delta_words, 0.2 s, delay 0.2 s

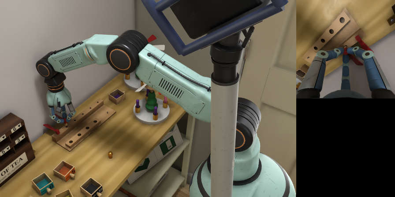R -320 957 981, 6 100 -5, -95 7 30, 11, tips 0 -13 147, 12 6 146, -12 7 147. Base. Camera 1815, 1 65 76, 100 -1 0

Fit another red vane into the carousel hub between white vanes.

R right 2 up 5 away 1 tipaway 0 close 11t500508496i492496495m510493494 B500500500
